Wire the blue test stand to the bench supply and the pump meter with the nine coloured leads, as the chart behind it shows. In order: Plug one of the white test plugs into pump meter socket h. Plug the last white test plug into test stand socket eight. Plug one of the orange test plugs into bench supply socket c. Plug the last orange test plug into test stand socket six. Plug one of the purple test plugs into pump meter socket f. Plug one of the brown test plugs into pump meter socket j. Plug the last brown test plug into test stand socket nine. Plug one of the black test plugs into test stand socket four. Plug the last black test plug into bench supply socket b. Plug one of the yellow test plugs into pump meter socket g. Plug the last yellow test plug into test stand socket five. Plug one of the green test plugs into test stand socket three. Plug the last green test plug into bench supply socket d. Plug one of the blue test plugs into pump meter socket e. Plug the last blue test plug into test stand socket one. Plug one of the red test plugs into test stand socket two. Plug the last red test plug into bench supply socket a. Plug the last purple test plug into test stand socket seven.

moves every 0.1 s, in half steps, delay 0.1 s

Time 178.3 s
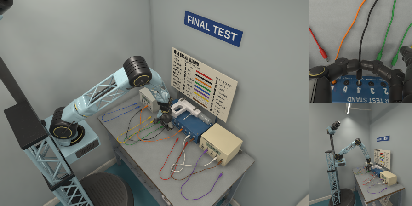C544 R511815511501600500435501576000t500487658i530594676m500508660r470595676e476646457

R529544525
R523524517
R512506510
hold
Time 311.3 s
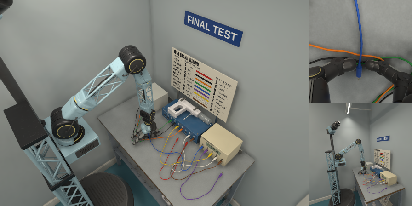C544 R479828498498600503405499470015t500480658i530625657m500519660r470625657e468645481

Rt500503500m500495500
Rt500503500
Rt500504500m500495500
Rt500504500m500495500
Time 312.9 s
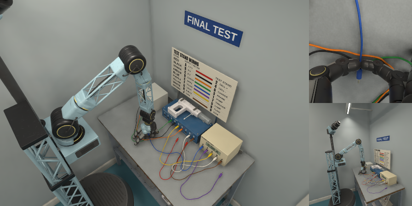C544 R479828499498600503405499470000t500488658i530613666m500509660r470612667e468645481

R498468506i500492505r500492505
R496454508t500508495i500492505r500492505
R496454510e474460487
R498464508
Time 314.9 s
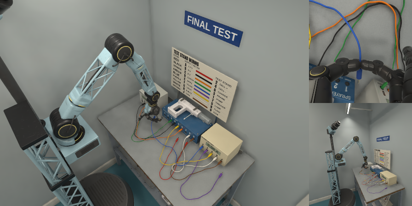C544 R487805523496600504411495546000t500488658i530600675m500508660r470599675e453630485

R524538557502558502500
R517554539502540500500
R509560520502522500500
R502550504
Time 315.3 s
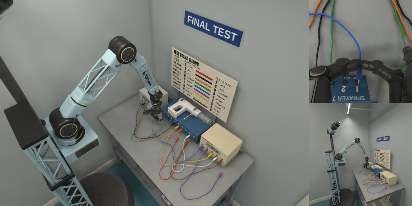C544 R491814533496600506434493575000t500488658i530600675m500508660r470599675e454639496

R500530500
R498514500
R500504500
hold
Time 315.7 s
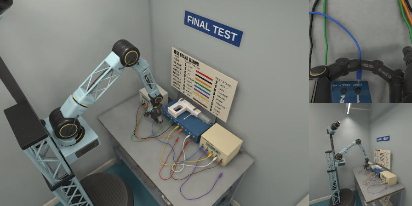C544 R491819534496600507435492575000t500488658i530600675m500508660r470599675e458645498

hold
Ri500498501r500497501
Ri500502499r500502499
Rr500502499
Rr500501499
Ri500502499r500501499
Rr500500499
Ri500502499r500499500
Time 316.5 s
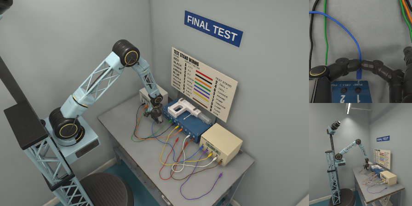C544 R491819534496600507435492575000t500488658i530602674m500508660r470599674e458645497

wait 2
Rr500494502
hold
Rr500495502
Rr500495501
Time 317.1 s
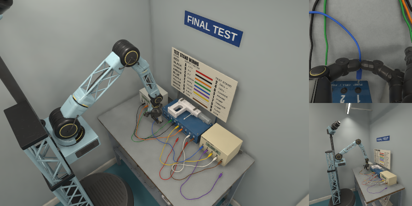C544 R491819534496600507435492575000t500488658i530604673m500508660r470593676e458645497

Rr500495501
Rr500496501
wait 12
R506502506
R514506514
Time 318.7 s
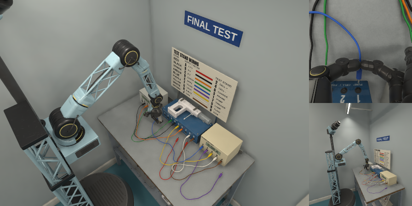C544 R491819534496600507435492575000t500488658i530604673m500508660r470588678e458645497

R521510521498502500500
R523512523
R521512521
R516508515500500498500
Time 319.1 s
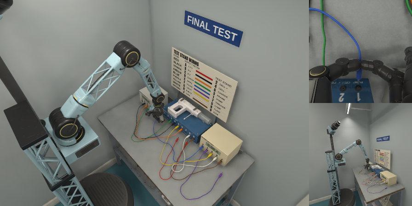C544 R494821537496600506435493576000t500488658i530604673m500508660r470588678e459648500

hold
hold
hold
hold
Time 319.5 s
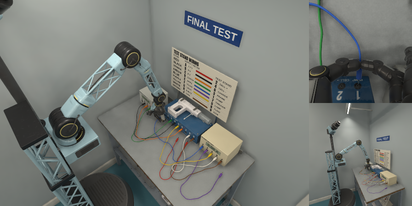C544 R496822539497600506435493576000t500488658i530604673m500508660r470588678e459650502

R502500500i500502499r500498500
R502500502500498500500
R506502502500496500500i500502499
R508502504500494500500i500502499r500498500
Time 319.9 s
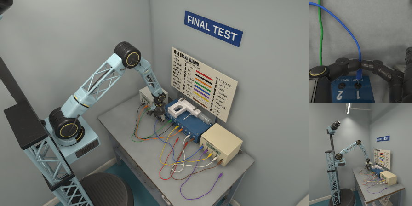C544 R497822540497600506435493575000t500488658i530606672m500508660r470586678e459650502

R510502504i500502499r500498500
R508504506i500502499r500497500e502508504
R506506506e502508506
R506506506e502508506
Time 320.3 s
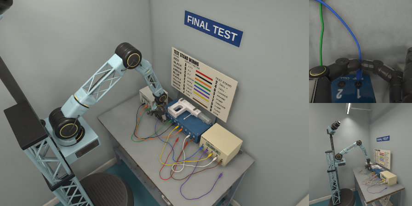C544 R499823541497600506433493574000t500488658i530608670m500508660r470583678e460651502

R506502504e502506504
R506502504e500504502
R504498504e500502500
R504494504e498498500
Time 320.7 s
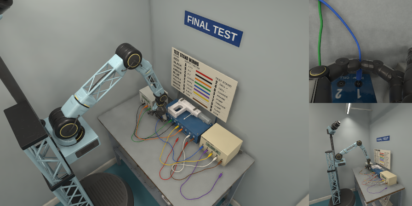C544 R500824541497600506433493574000t500488658i530609670m500508660r470582678e460652503

R504490504e498494498
R504490504e498494498
R506490504e498494498
R506490504i500502499e496494500
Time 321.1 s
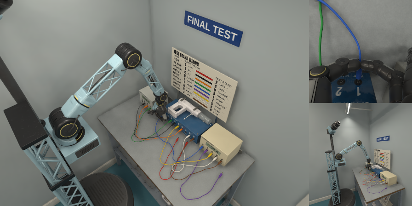C544 R500822542497600506433493574000t500488658i530609670m500508660r470582678e460652502

R506492504e498496500
Ri500502499e498498498
hold
Rm500492496
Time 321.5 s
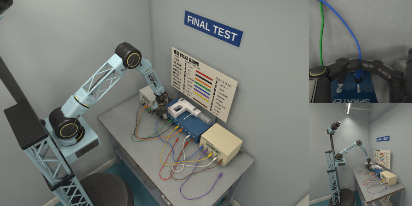C544 R500822542497600506433493574000t500488658i530610669m500508660r470582678e460651502

Rt500505497
R502496502502500500500
R504496504504500498500
R508498504504502496500
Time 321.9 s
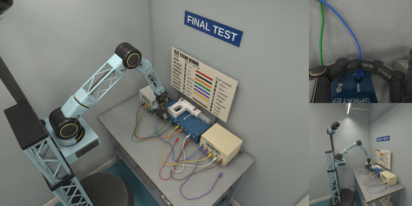C544 R501821542497600506433493574000t500488659i530611668m500508661r470582678e460651502

R508498506504502496500
R508498508504502496500
R510498510504504496500
R512498512504504494500
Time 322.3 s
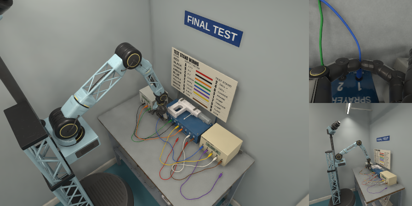C544 R501821543499600509434493575000t500488659i530611668m500509661r470582678e460651501

R512498512504502494500
R512498512504502496500
R512498512
R514498512
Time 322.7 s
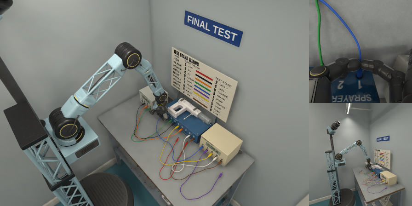C544 R502821544502599511436493576000t500488659i530611668m500509661r470582678e460651501

R512500512
R512498512
hold
hold
Rt500492505i500499500m500504503
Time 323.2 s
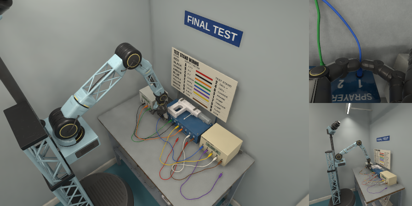C544 R503821544501599511436493576000t500488659i530611668m500509661r470582678e460651501

Rm500504502
Ri500498501
Rt500492504i500495503m500505502
Rt500492504m500505502
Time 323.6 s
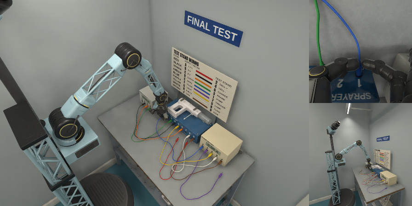C544 R503821544501599511436493576004t500485660i530609669m500513663r470582678e460651501

Ri500495503m500505502
Rt500492504i500496502m500505502
Rm500505502
Rt500492504i500498501m500505502
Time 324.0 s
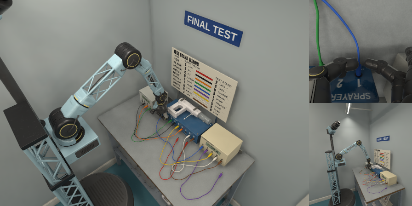C544 R503821544501599511436493576012t500484660i530603673m500519666r470582678e460651501

Ri500498501m500505502
Rt500492504i500498501m500505502
Rt500492504i500498501m500505501
R514500508i500498501m500505501
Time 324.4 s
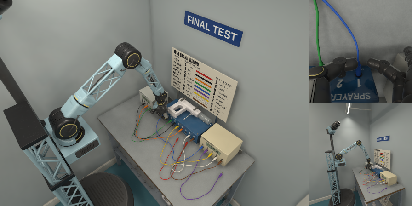C544 R503821545502599511436493576020t500481661i530601674m500525668r470582678e460651501

R500492498500498500500t500492503m500505501
R492476492m500504502
R483460483500498498500t500495501i500499500m500501501
R473456473498500496500t500498500m500500501
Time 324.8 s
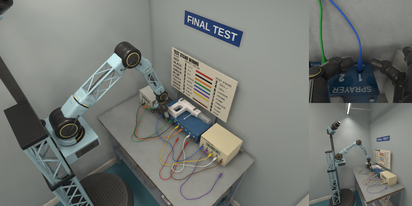C544 R504818544502599511435493576035t500472665i530599674m500530670r470582678e460649500

R461454465496500496500t500500499i500499500
R453460463494500496500t500501499i500498501m500500501e452448505
R457468463494500496500t500501500i500497501m500500501e452454509
R461472467494500496500t500500501m500500501
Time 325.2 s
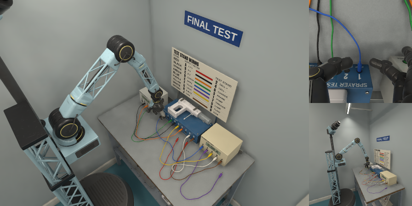C544 R496809537506599509435497576035t500472665i530597675m500530671r470582678e452638499

R471478475t500499502i500498501
R482486487t500499502i500498501m500501501
R494496492498500500500t500499502i500498501m500501501
Rt500498502m500501501
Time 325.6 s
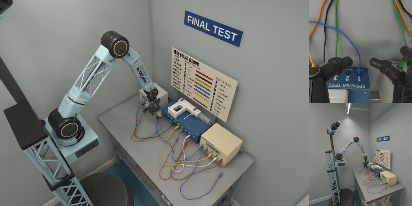C544 R491805533507600507435500576037t500471667i530594676m500531672r470582678e446632499

Rt500498503i500499500m500501501
Rt500498503m500501501
R500500498t500491496i500531480m500510498r500532488
R508502488500496500500t500494489m500506493r500543479
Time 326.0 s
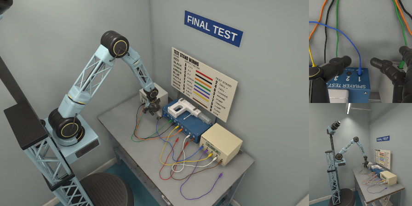C544 R491805533507600506435500576042t500467671i530594676m500532673r470583678e445632499

R521502473500492500500t500499488m500501488
R542504449500488500500t500504491m500494490
R558504428498486502500i500503498m500491494
R567504416498484502500m500490498r500501499
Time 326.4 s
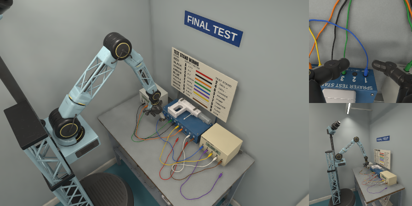C544 R496806525507600506430500571043t500467659i530624657m500533661r470624657e449632495

R571502414498482502500t500502501m500490500
R569502414498480502500t500504502m500495500e548512426
R571500414498480502500t500506502m500495500e544514429
R569498414498482502500
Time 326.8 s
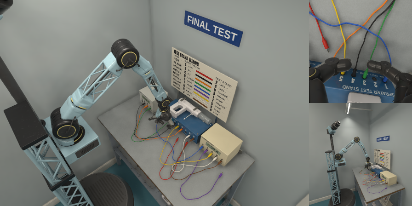C544 R511807508505600505421500561030t500470658i530625656m500523660r470625657e460635479

R569496414496482502500t500504500
R562496422496484502500t500503500
R552496438498486502500t500500499
R537496457t500501499i500498502m500497499r500499501
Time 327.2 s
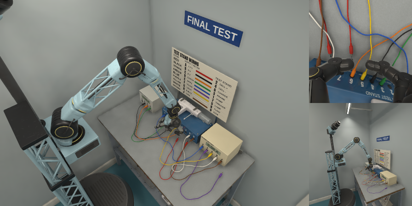C544 R525806491502600504414500551022t500475658i530625657m500520660r470625657e468637465

R523496471500496500500i500500501m500501500r500500499
R510498488m500499500r500499500
R502500498498498498500t500502500m500501500r500501499
hold
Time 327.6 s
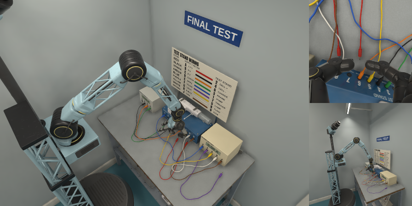C544 R529805486502600504412500548021t500475658i530624657m500520660r470623657e470639459

R498500502500500500500i500501499
hold
hold
hold
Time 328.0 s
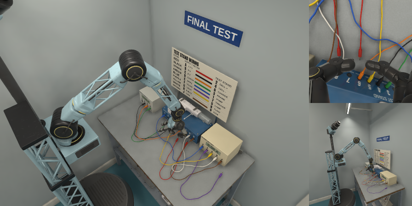C544 R529805486502600503412500548020t500477658i530623658m500520660r470625656e470639459

hold
hold
R500498502
hold
hold
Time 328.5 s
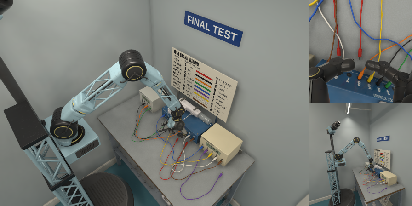C544 R529805486502600503412500548020t500477658i530623658m500520660r470625657e470639459

hold
R500516498
R498534498
R498560498
R498576498e533554519
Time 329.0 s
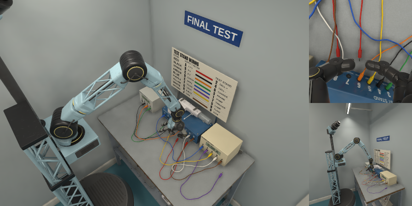C544 R529808486502600503412500548020t500477658i530623658m500520660r470625657e472641460

R498582498
R498574500
R498554498
R500532498
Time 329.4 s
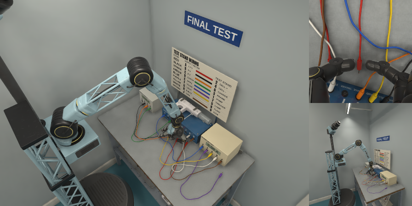C544 R528824486501600503412500548020t500477658i530623658m500520660r470625657e478652463

R500514500
R500504500
hold
hold
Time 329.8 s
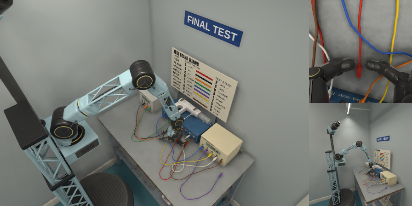C544 R528829486502600503412500548020t500477658i530623658m500520660r470625657e480656463

hold
hold
hold
R502500498
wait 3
Rt500501500m500499500
Rt500505500m500495500
hold
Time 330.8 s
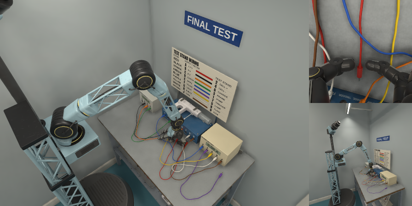C544 R528829486502600503412500548020t500477658i530623658m500520660r470625657e480656463

Rt500504500m500495500
Rt500504500m500495500
Rm500495500
Rt500504500m500495500
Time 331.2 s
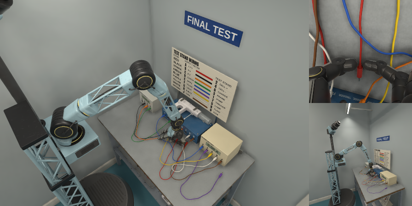C544 R528829486502600503412500548009t500482658i530623658m500514660r470625657e480656463

Rt500504500m500495500
Rt500504500m500495500
Rt500504500m500495500
Rt500500499m500499499
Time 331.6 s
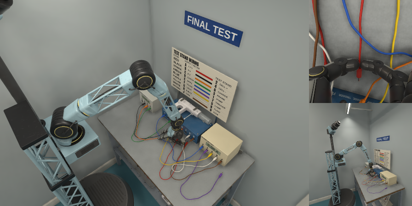C544 R528829486502600503412500548000t500486658i530623658m500508660r470625657e480656463

Rt500503498i500499500m500494497r500497503
Rt500504498i500498502r500493506
Rt500504498i500497503m500493497
Rt500505498i500497502m500493496r500494505
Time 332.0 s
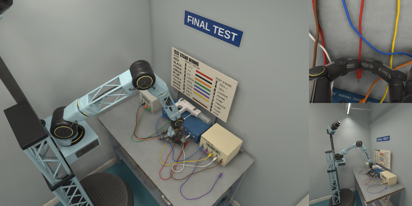C544 R528829486502600503412500548000t500486658i530620661m500507660r470623659e480656463

R500498500t500505497i500496503m500492495r500493505
R500488500i500495503m500491495r500492506
R500472500t500506497i500493505r500492506
R500440500t500506496i500492505m500490494r500492505
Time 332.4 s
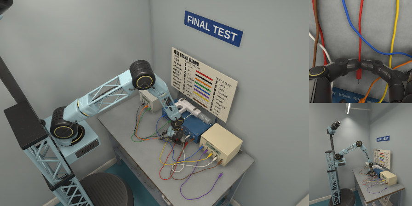C544 R528828486502600504412500548000t500487658i530616664m500507660r470616664e480655463

R500408498500502500500t500507496i500492505m500489493r500493505
R502394492500508500500i500492505m500488493r500493504
R503398484498518500500t500508495i500492505m500488492r500493504
R507424478498526502500i500492504m500487492r500494503
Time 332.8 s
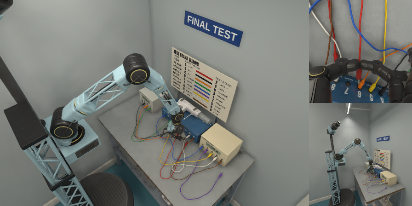C544 R528811485502600504413500550000t500487658i530606670m500507660r470607670e473642460

R509454472498534502500i500494503r500494503e476470505
R511456468498538504500i500495502r500494503e476474505
R511432470498538502500i500496502r500494503e464460501
R509392470498536502500e446438494
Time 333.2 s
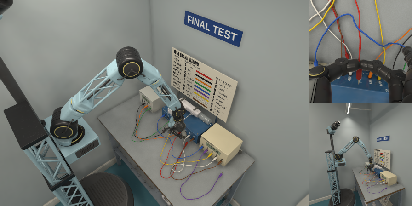C544 R530799479502600502427500568000t500487658i530598675m500507660r470599674e466634459

R507364472498532502500e432426490
R507350478498526502500e424424488
R507344482498522502500e422430488
R505342484500520502500e422436488
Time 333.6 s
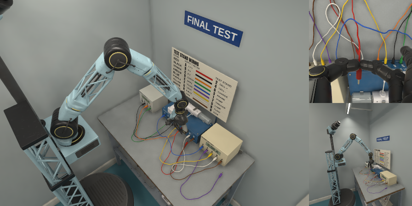C544 R532773474502600501444500583000t500487658i530595676m500507660r470596676e453620457

R505342484500520502500
R506344486498518502500
R506342486498516504500
R504344490498512504500
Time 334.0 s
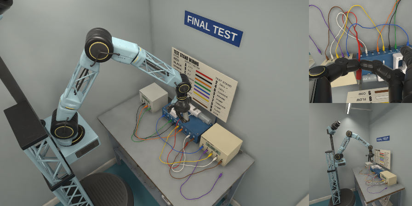C544 R533741470502600501456500590000t500487658i530595676m500507660r470596676e437607454

R504342490498510502500
R504344494500508502500
R502344496
R502358498498502502500
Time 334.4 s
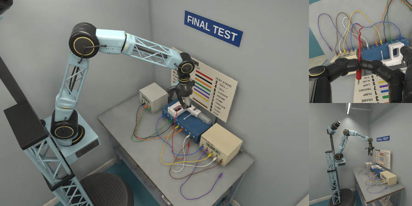C544 R533709468501600500464500593000t500487658i530595676m500507660r470596676e425600451

R502374498
R502390500
R502400500
R502406500
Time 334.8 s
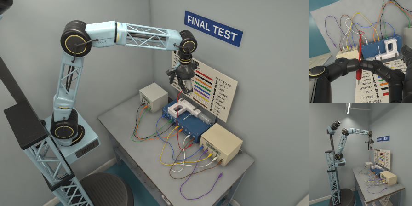C544 R533682468501600500465500594000t500487658i530595676m500507660r470596676e420598449

R500408502
R500408502
R502408500
R502408500
